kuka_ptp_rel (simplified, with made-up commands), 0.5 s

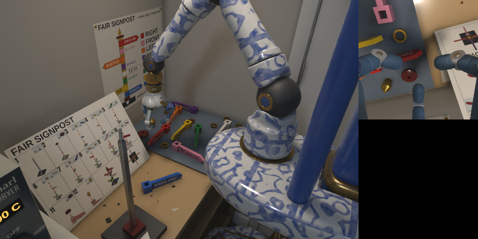R joints 24 38 26 112 -26 34 -26, 494 -10 139, 2 3 -100, 70 71 4, 47, tips 0 -32 133, 27 16 133, -27 16 133. Torso joints 569. Base. Camera -40 668 715, 44 -71 -54, -85 -53 1

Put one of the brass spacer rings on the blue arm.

PTP_REL {A1 0.63, A2 11.35, A3 -13.35, A4 -22.94, A5 12.25, A6 8.32, A7 24.97}
GRIP(47.3)
